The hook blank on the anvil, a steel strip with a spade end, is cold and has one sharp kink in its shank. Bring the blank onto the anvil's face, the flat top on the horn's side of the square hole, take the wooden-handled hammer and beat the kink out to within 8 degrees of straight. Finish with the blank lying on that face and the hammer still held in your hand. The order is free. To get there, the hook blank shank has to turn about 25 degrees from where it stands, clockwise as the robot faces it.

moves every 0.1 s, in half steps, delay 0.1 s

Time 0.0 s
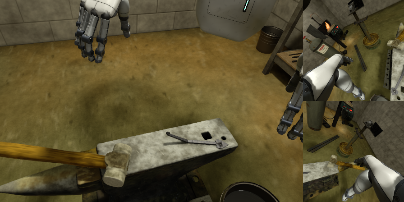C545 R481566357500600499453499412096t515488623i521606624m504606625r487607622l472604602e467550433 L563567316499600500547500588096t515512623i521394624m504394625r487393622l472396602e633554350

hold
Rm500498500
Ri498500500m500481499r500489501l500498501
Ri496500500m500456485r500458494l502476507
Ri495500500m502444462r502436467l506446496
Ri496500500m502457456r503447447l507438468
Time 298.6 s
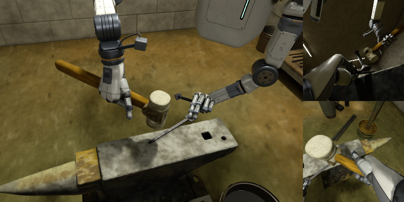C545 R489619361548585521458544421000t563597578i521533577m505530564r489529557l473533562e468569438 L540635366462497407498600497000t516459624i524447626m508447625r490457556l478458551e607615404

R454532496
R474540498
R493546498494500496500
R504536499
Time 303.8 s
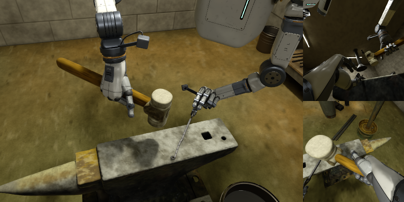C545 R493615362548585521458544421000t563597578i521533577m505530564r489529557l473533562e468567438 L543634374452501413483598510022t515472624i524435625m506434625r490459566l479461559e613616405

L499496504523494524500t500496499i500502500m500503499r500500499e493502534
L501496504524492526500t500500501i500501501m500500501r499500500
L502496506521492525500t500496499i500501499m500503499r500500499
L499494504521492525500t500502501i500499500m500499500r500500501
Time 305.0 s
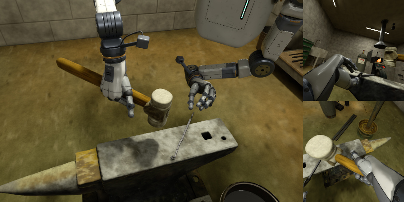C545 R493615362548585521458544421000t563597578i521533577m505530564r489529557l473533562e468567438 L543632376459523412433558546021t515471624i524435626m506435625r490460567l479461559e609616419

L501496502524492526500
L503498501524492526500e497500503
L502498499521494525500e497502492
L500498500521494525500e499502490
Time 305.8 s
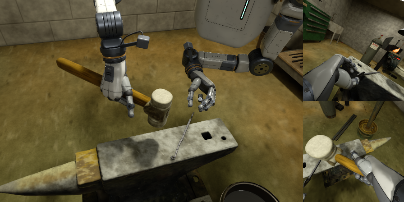C545 R493615362548585521458544421000t563597578i521533577m505530564r489529557l473533562e468567438 L544632376456537418414510551021t515471624i524435626m506435625r490460567l479461559e609616420

L500498500514496516500
hold
L501498502503500503500
hold
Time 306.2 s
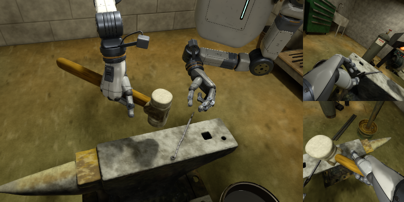C545 R493615362548585521458544421000t563597578i521533577m505530564r489529557l473533562e468567438 L543631376455539420413500549021t515471624i524435626m506435625r490460567l479461559e609616420

hold
L501506489499498498500t500499500i500502500
L497510478501496497500t500495499i500504499m500502500r500500499e490500476
L491508473t500498500i500502500e486500471
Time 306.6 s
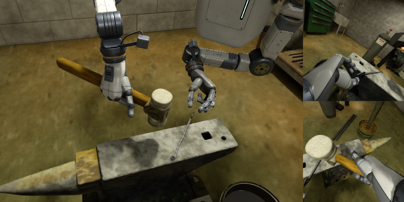C545 R493615362548585521458544421000t563597578i521533577m505530564r489529557l473533562e468567438 L543633374456540420412501548019t515470624i524437626m506435625r490460566l479461559e608616418

L489506474t500495499i500503499e486500471
L489504479t500502500i500499500m500499500e487500473
L489500480t500496499i500503499m500502499e489500474
L494500487t500502500i500499500m500499500e492500484
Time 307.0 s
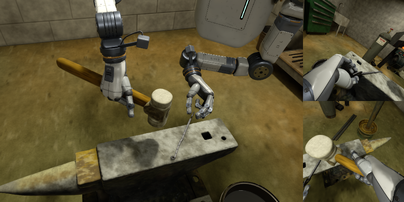C545 R493615362548585521458544421000t563597578i521533577m505530564r489529557l473533562e468567438 L541634369456540420412501548015t515468624i524438625m506437625r490460566l479461559e605616412

L497500492t500496500i500502500m500502500
Lt501492498i499503499m500504499r500500497l500500498
Lt501487496i499506498m500507498
Lt500504501i500498501m500500501r500500501l500500501
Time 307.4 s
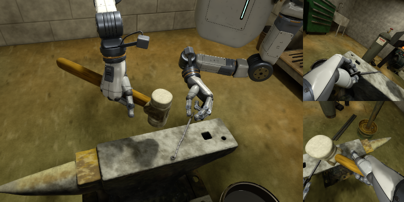C545 R493615362548585521458544421000t563597578i521533577m505530564r489529557l473533562e468567438 L540634368456540420412501548004t516460622i523442624m506441624r490460564l479461558e605616411

hold
Lt499511503i501495502m500496502r500500502
Lt500499501i500504500m500504500
Li500506500
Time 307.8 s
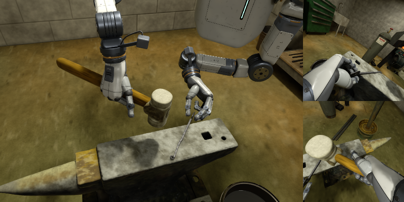C545 R493615362548585521458544421000t563597578i521533577m505530564r489529557l473533562e468567438 L540634368456540420412501548015t515468624i524438626m506439626r490460566l479461560e605616412

L502498499t500494500m500506500e503500509
Lt500495500i500506500m500505500e504500511
Lt500495500i500506500m500505500
Lt500495500m500505500
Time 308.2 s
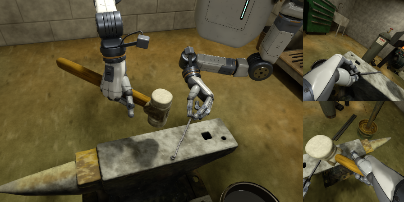C545 R493615362548585521458544421000t563597578i521533577m505530564r489529557l473533562e468567438 L540634368456541420412501548001t515462625i524446626m506446626r490460566l479461560e605616413

Lt500496499i499503499m500502499
Lt501489495i498505497m500504497r500500498l500500498
Lt502482492i498508496m499507495r500500497l501500497
Lt502481492i498509496
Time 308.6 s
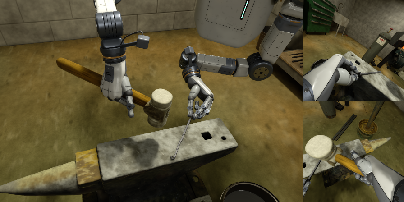C545 R493615362548585521458544421000t563597578i521533577m505530564r489529557l473533562e468567438 L540634368456541420412501548000t515461624i524447626m506447625r490460564l479461558e605616413

L501494502m499508496r500500497l501499497
L501490502r500500497
L503490501496502493500l500500498
L503492501490504484500i498510496r500500497l500500498
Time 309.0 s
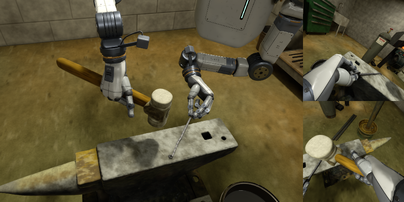C545 R493615362548585521458544421000t563597578i521533577m505530564r489529557l473533562e468567438 L540632368457541420413503548000t515460624i524447625m506447625r491460561l479460555e605616413

L503494501488504477500
L501496502485504473500r500499497l500499498
L499496503482506472500
L499496503482506470500
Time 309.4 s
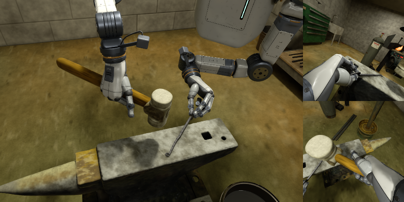C545 R493615362548585521458544421000t563597578i521533577m505530564r489529557l473533562e468567438 L541631368461539417417525550000t515460624i525447625m506447625r491459558l479460553e604616411

L501498504482506470500r499499498l500499498
L501500504482506472500
L501502502482506472500e504500507
L501500502482506472500r500498499e505500515
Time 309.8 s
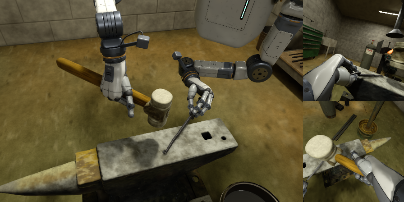C545 R493615362548585521458544421000t563597578i521533577m505530564r489529557l473533562e468567438 L541631368466535413427549548000t515460624i525447625m506447625r490459556l478459551e604616411

L501500502482506472500e507500515
L501500502480506473500e506502513
L501502502480506473500e508502510
L498502501481508475500
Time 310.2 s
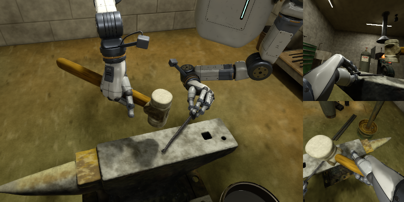C545 R493615362548585522458544421000t563597578i521533577m505530564r489529557l473533562e468567438 L541631368469529410442570542000t515460624i525447625m506447625r490457556l478459551e605616414

L500500500481506475500
L499500498478506474500
L497500499478506474500
L497502499480506473500
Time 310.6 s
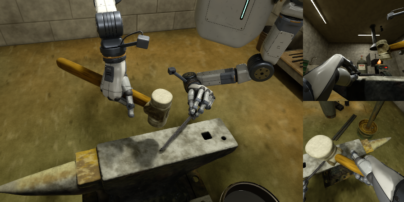C545 R493615362548585521458544421000t563597578i521533577m505530564r489529557l473533562e468567438 L540631368470521407460586532000t515460624i525447625m506447625r490457556l478459551e606616411

L499502498479506475500
L499502498479508475500
L499502498479508475500
L499504498479506475500
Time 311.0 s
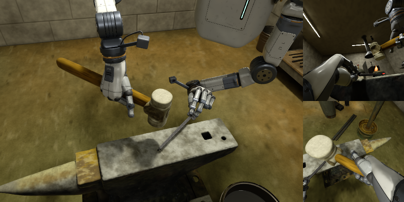C545 R493615362548585521458544421000t563597578i521533577m505530564r489529557l473533562e468567438 L540632367468512406478596519000t515460624i525447625m506447625r490457556l478459551e608616407

L497506497476506474500
L497506497477506476500
L499504498480506479500
L499502498486504484500
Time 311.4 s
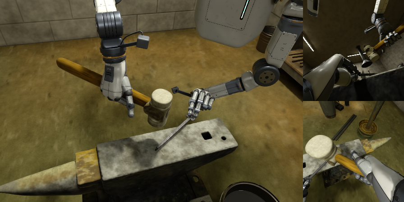C545 R493615362548585521458544421000t563597578i521533577m505530564r489529557l473533562e468567438 L539633367465502406496600503000t515460624i525447625m506447625r490457556l478459551e609616404

L500502500493502492500
hold
hold
L500498500500500500500
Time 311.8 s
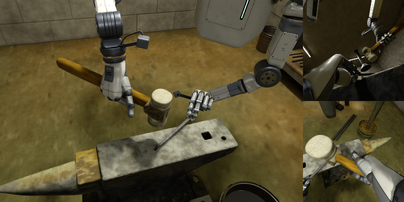C545 R493615362548585521458544421000t563597578i521533577m505530564r489529557l473533562e468567438 L539633366465500406500600500000t515460624i525447625m506447625r490457556l478459551e609616403

hold
L500502500
L499504498
L497506497
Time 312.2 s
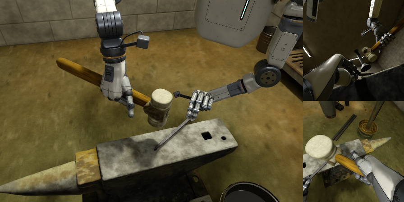C545 R493615362548585521458544421000t563597578i521533577m505530564r489529557l473533562e468567438 L539633366465500406500600500000t515460624i525447625m506447625r490457556l478459551e609616403

L497506499
L500506500
L502506499
L501504502
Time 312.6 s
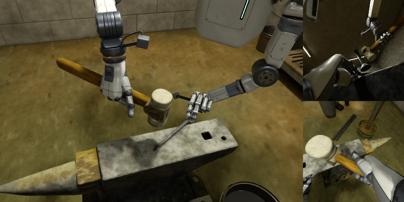C545 R493615362548585521458544421000t563597578i521533577m505530564r489529557l473533562e468567438 L539635366465500406500600500000t515460624i525447625m506447625r490457556l478459551e607615404

R498490501 L501498502
hold
Lt503482493i496510496
hold
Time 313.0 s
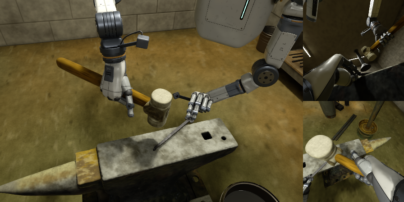C545 R493615362548585521458544421000t563597578i521533577m505530564r489529557l473533562e468567438 L539635366465500406500600500000t515460624i524447625m506447625r490457556l478459551e607615404

R499490498
hold
R517488501489500487500
R561480505477500463500
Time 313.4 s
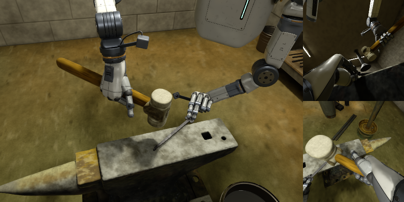C545 R494615362550584520458544420000t563597578i521533577m505530564r489529557l473533562e468568439 L539635366465500406500600500000t515460624i523447626m506447625r490457556l478459551e607615404

R582516506478500465500
R557618500502500512500
R522710497527500554500
R506602500511500528500
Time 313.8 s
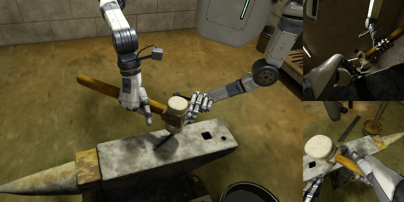C545 R506636360546586521456543421000t564597577i521530574m505529563r488529557l473534563e473578434 L539635366465500406500600500000t515460624i522447625m506447625r490457556l478459551e607615404

R493412517486498471500e473470539
R484340514475500451500e457448561
R495462491490500495500
R509648497520498548500
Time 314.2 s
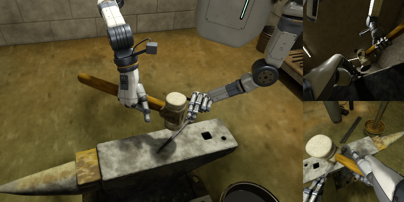C545 R506622361557581514462541417000t563598578i521532575m505530563r488529556l473533562e469573440 L539634366465500406500600500000t515460624i522447625m506447625r490457556l478459551e607615404

R506640506 L499502498
R496438506488496483500
R485336518474498450500
R493434498488500483500e485476511 L498500501t501483493i499510496
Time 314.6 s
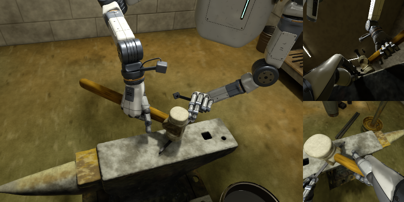C545 R505624363559579516463544418000t559599578i521533577m505530563r489529557l474533562e469574442 L539635366465500406500600500000t516460624i522447626m506447625r490457556l478459551e607615404

R508614493515498539500e533526434
R508666504527498548500 L499500498
R496474501493500492500 L499500498
R486342522477498451500
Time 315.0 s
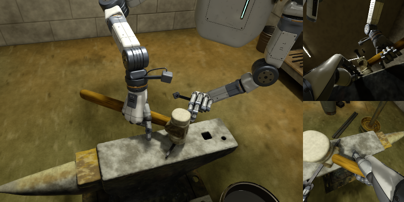C545 R506634362550584521458544420000t561599578i521531575m505529563r488529556l473533562e472576437 L539635366465500406500600500000t515460624i524447626m506447625r490457556l478459551e607615404

R474326511479500469500
R468392511500496513500 L501498502
R468478519516498528500
R484492503504500513500 L498500501
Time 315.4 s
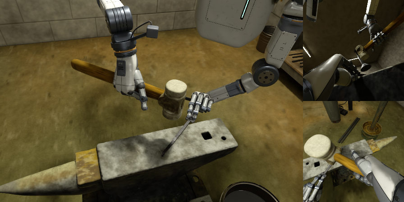C545 R500613366550584521459544420000t562598578i521533577m505530563r489529557l473533562e467568441 L539635366465500406500600500000t515460624i524447625m506447625r490457556l478459551e607615404

R497486497
hold
hold
hold
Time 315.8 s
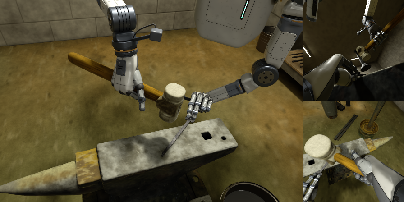C545 R500613365548585521458544421000t562598578i521533577m505530563r489529557l473533562e467567440 L539635366465500406500600500000t515460624i524447625m506447625r490457556l478459551e607615404

R529488480483500476500
R556504464478500465500
R549592469496500501500e528540457
R523698486523502549500e556556416
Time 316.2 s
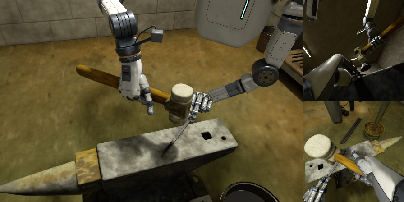C545 R508620359553583518461543419000t562598578i521533576m505530563r489529557l473533562e470572436 L539634366465500406500600500000t515460624i524448625m506447625r490457556l478459551e607615404

R508654499519500542500
R497456509487498486500
R482344527476498449500 Lm500507497
R491418503485500480500
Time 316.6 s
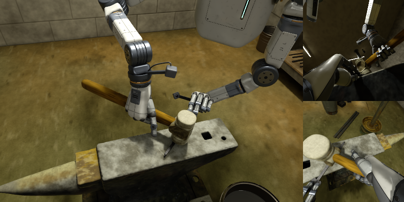C545 R508624361555582518460545420000t562598578i521534578m505530564r489529557l474533562e470573437 L539635366465500406500600500000t515460624i524447626m506447625r490457556l478459551e607616404

R509592490512498534500
R508680506530500551500e554548423
R499502503497500499500e500496494
R481352525480500452500e453456567 Li497511495
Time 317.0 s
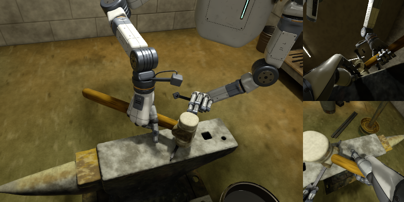C545 R509634359544587523456543421000t560599578i521530573m505529561r488529555l473533562e474576432 L539635366465500406500600500000t515460624i524447626m507447625r490457556l478459551e607615404

R488390508483500468500e470468537
R508558491506498523500e524516454
R510690505531498555500e560556416
R501544502504500511500e514514480
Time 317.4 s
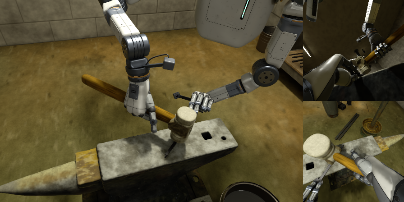C545 R509636357541588523454542422000t564598577i521529572m505528561r488529556l473534563e475577429 L539634366465500406500600500000t515460624i524447625m507447625r490457556l478459551e607615404

R487374525482500460500e457464561
R486366513478500461500
R504514492498498511500
R511680501529498556500
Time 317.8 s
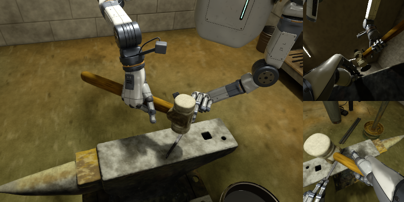C545 R508625359550585518458542419000t564597578i521533576m505530563r489529557l473533562e471573435 L539634366465500406500600500000t514460624i524447625m507447625r490457556l478459551e607616404

R503586503514500523500
R486392515482500466500e465464546 Lt503483494m499508496
R473318520474500450500
R471352508483500482500
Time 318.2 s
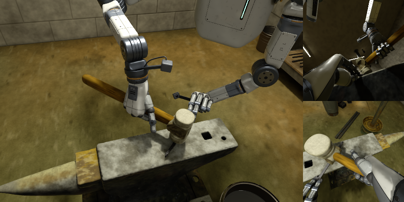C545 R507618360557581516462544419000t563597578i521534577m505531564r489529557l473532562e469571438 L539635366465500406500600500000t514460624i524447625m507446625r490457556l478459551e607615404

R467444520503498516500
R473498515510500518500
R491490499499500503500
hold
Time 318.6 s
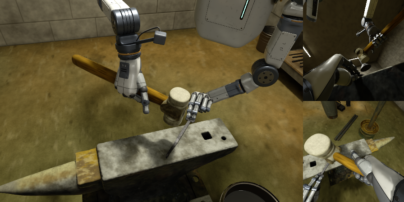C545 R503613363548585521458544421000t564597578i521534577m505531564r489529557l473533562e468567437 L539634366465500406500600500000t515460624i524447625m507446625r490457556l478459551e607615404

hold
R461490492
R425492485
R405492481 Lt504483493m499509495
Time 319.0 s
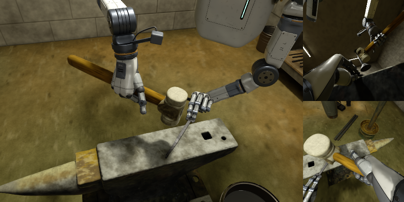C545 R495613362548585522458544421000t564597578i521534577m505531564r489529557l473533562e468567438 L539635366465500406500600500000t515460624i524447625m507446625r490457556l478459551e607615404

R409492482
R412492483
R412492483
R412492483
